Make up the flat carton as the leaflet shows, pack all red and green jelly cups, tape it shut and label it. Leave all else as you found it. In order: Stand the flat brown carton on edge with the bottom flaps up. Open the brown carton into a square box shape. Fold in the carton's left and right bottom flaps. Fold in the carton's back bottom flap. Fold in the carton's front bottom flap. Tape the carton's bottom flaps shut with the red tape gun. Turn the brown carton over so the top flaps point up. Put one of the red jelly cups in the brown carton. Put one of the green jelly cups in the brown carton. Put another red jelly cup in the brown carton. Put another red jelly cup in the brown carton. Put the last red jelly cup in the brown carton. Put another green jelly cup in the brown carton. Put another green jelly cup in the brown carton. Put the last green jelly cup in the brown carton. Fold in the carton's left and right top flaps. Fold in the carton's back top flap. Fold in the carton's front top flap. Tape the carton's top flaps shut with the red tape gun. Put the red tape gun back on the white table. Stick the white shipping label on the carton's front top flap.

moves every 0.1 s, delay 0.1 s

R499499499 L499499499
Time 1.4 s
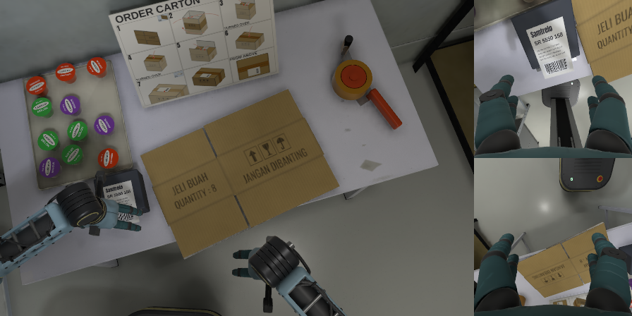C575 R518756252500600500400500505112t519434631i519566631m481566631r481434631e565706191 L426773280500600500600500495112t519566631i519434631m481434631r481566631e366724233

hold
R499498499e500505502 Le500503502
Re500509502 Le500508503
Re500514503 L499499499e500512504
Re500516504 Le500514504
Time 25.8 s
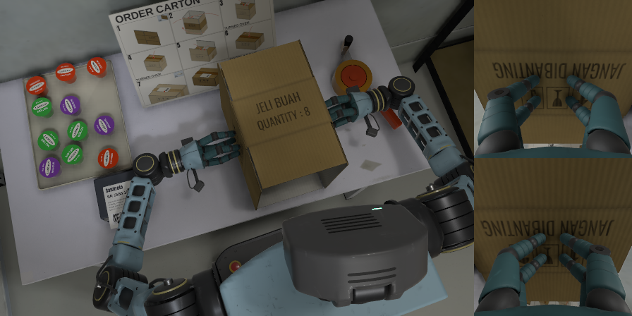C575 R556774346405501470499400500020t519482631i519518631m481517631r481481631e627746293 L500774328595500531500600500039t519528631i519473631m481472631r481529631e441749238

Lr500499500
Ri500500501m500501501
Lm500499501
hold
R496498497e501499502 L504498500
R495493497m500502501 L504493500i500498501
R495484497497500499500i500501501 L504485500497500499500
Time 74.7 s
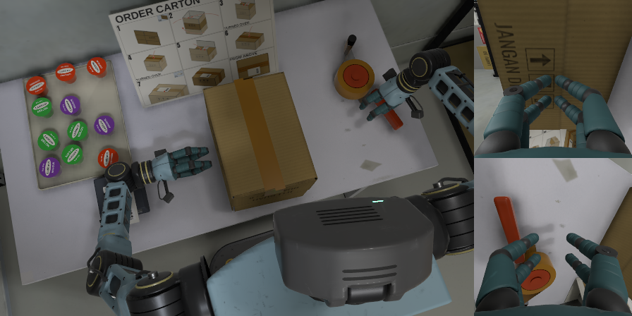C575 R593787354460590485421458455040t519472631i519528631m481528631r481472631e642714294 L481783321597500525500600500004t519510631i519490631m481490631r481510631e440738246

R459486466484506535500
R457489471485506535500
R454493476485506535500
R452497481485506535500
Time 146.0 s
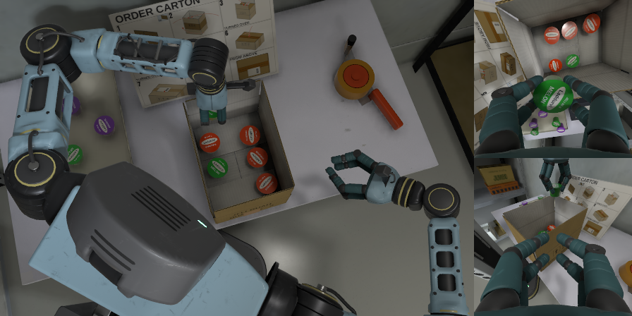C575 R557741303418541541545500589010t519487632i519513631m481513631r481487631e587707206 L494746340499600499513500401029t519523630i519478630m481475631r481526631e418698348

L513572498501484499500i501500500m500506499r500495499
L502578500t500501500m500505499
L498580500t500499500m500507499r500494499
L497581500t500498499i500503499m500509497r500492498e502528487
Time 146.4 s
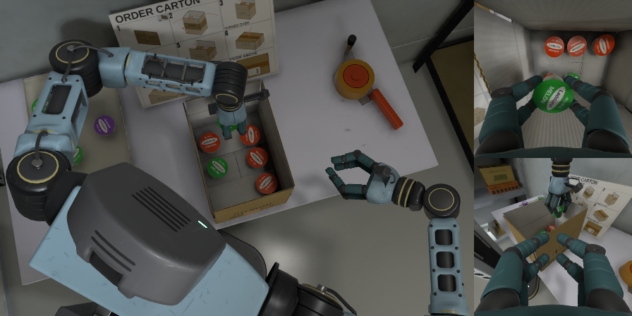C575 R557740303419541541545500589010t519487632i519513631m481513631r481487631e587707206 L498771340499600500527500404031t519524631i519477630m481474631r481527631e422709344

L497580500t500496499i500505499m500511497r500490498e505527486
L496576500e507525485
L496561500i500506498m500511497r500489497
L496544500
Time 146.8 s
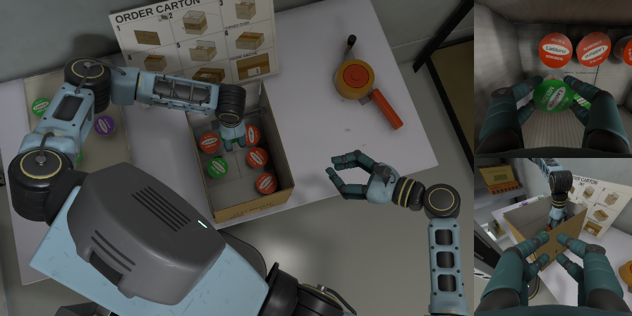C575 R557740303419541541545500589010t519487632i519513631m481513631r481487631e587706206 L498798340499600500527500404029t519523630i519478630m481475631r481526631e426717340

L496527500i500504499m500510498
L497515500t500498500r500491498
hold
Lt500501500i501500500m500506499r500495499
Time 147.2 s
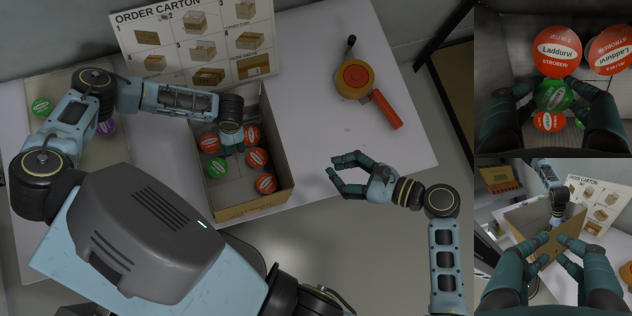C575 R557740303418541541545500589010t519487632i519513631m481513631r481487631e587707206 L498803340499600500527500404029t519523630i519478630m481475631r481526631e427720338

hold
Li500499500m500505499r500496499
Lt500499500i500501500m500507498r500493499
Lt500497499i500504499m500509497r500491498
hold
L498500500r500490498
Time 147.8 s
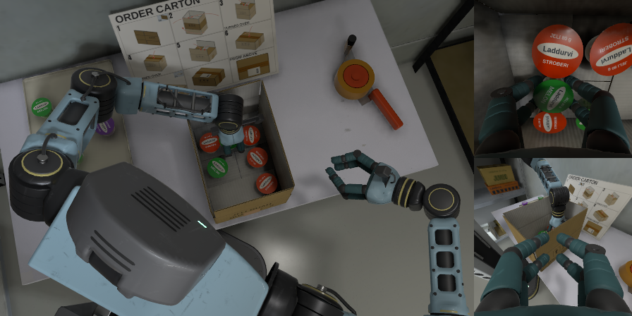C575 R557740303418541541545500589010t519487632i519513631m481513631r481487631e587707206 L498803340500600500527500404029t519523630i519478630m481475630r481527631e426720338

L497500500m500509498
hold
hold
hold
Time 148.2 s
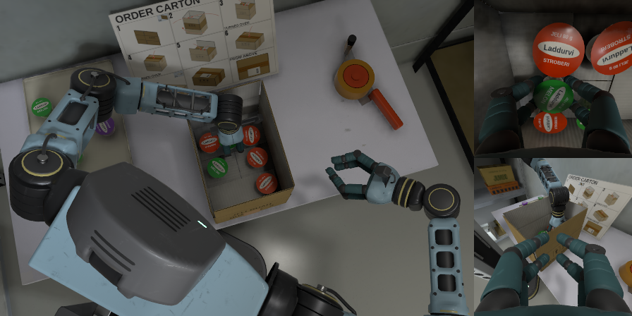C575 R557740303418541541545500589010t519487632i519513631m481513631r481487631e587707206 L497803340500600500527500404029t519523630i519478630m481475630r481526630e426720338

Li500503499m500507498r500493498
L499498500t500499500i500501500m500502500r500498500
L499496500t500501500i500499500m500499500r500501500
L499491500t500504500i500497500m500497500r500503500
L499474499t500506500i500495500m500495500r500505500
L499454499t500513501i500486501m500488500r500512500
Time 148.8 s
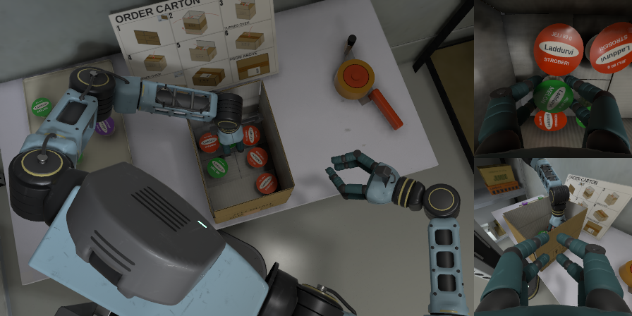C575 R557740303418541541545500589010t519487632i519513631m481513631r481487631e587707206 L497800340500600500527500404035t519526630i519475630m481472631r481529631e425719338

L499436499t500510501i500488501m500490500r500509500e490475516
L499426500500501500500m500494501
L499421500m500498500r500501500
L498420500t500501500
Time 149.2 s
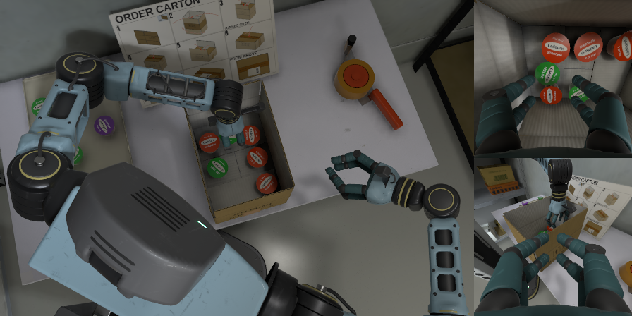C575 R557740303418541541545500589010t519487632i519513631m481513631r481487631e587707206 L497773340501600501526500404056t519536631i519464631m481463631r481537631e421710344

L496421499
L489424499e493470511
L469440496
L447460494499499501500
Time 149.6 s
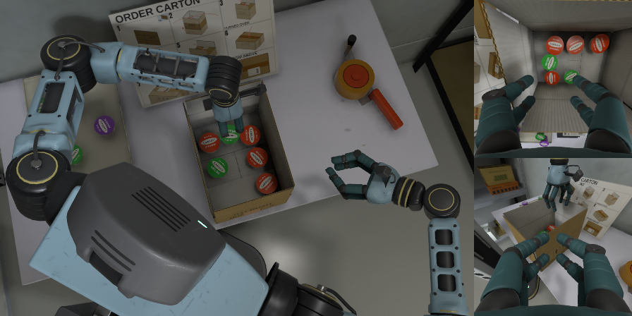C575 R557740303418541541545500589010t519487632i519513631m481513631r481487631e587707206 L494751340501600501526501404057t519537631i519464631m481463631r481537631e417701347

L430483492
L423499493
L423513502
L427522511
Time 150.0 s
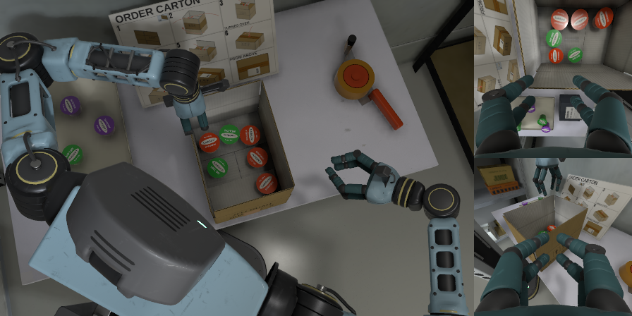C575 R556740303418541541545500589010t519487632i519513631m481513631r481487631e587707206 L470748338501600500527500404057t519537631i519464631m481463631r481537631e393697342

L429529518
L430532520
L429533515500499501500
L428532509
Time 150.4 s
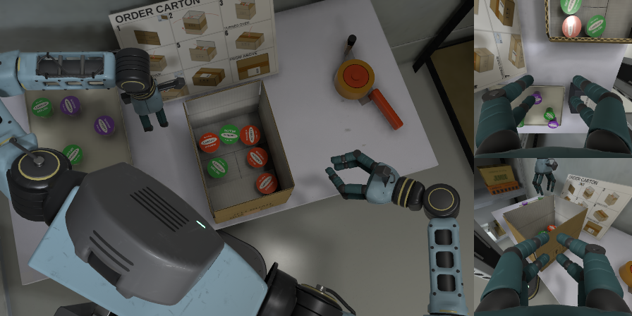C575 R557740303418541541545500589010t519487632i519513631m481513631r481487631e587707206 L443760345500600499528499404057t519537631i519464631m481463631r481537631e372690328

L427530501
L427528494
L428528486
L430528478e482468459
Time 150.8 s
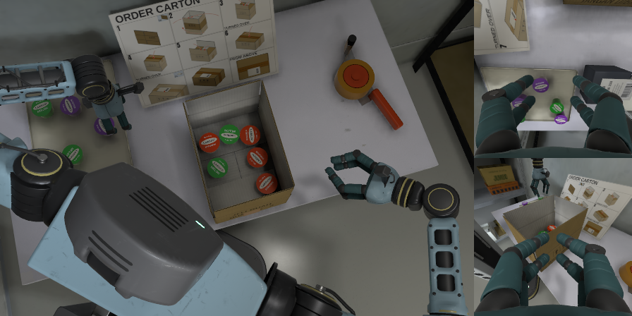C575 R556740303418541541545500589010t519487632i519513631m481513631r481487631e587707206 L418771343500600500528500404057t519537631i519464631m481463631r481537631e361679312

L434529468500499500500
L438530462
L440533464
L443537471
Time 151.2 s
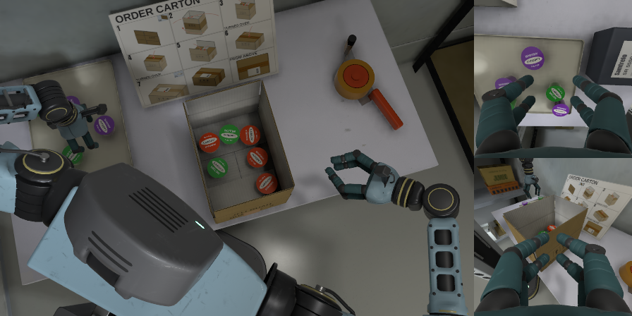C575 R556740303418541541545500589010t519487632i519513631m481513631r481487631e587707206 L397782331501600500529500404057t519537631i519464631m481463631r481537631e358669301

L457542483
L474544491
L490534497
L497520499
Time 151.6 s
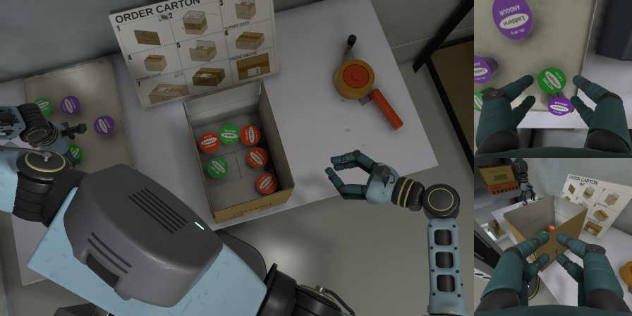C575 R556740303419541541545500589010t519487632i519513631m481513631r481487631e587707206 L388795328501600500529499404057t519537631i519464631m481463631r481537631e358673305

L499507499
hold
L500500499
hold
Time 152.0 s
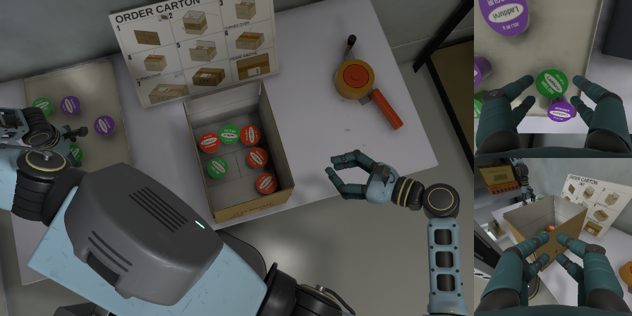C575 R556740303419541541545500589010t519487632i519513631m481513631r481487631e587707206 L388797328500600500529500404057t519537631i519464631m481463631r481537631e359674306

hold
hold
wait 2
L501499498
hold
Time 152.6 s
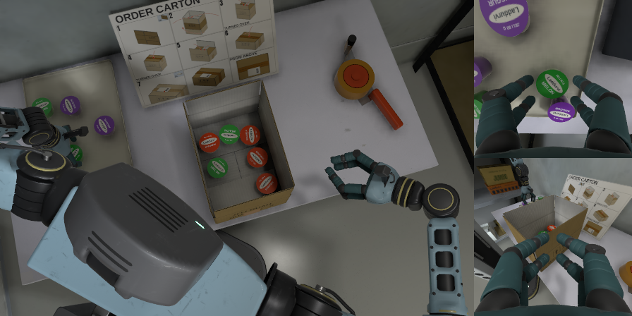C575 R556740303419541541545500589010t519487632i519513631m481513631r481487631e587707206 L388797328500600500529500404057t519537631i519464631m481463631r481537631e359674306

hold
hold
L501516500t500494500i500506500m500506500r500494500
L501529500501499501500t500498500i500502500m500502500r500498500
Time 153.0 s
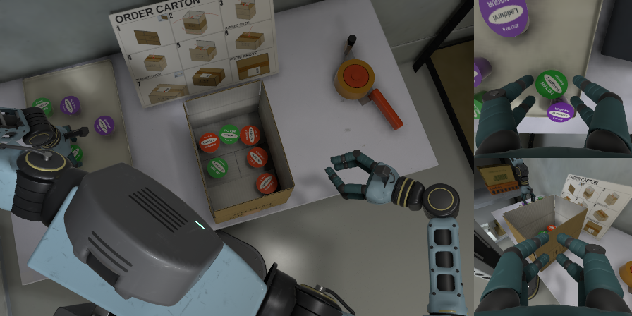C575 R556740303419541541545500589010t519487632i519513631m481513631r481487631e587707206 L388797328500600500529500404056t519536631i519464631m481464631r481536631e359675307

L502528500t500495499i500508499m500508499r500492499
L501514500t500495500i500505500m500505500r500495500
Li500505500
L500498499t500496501i500504501m500504501r500496501
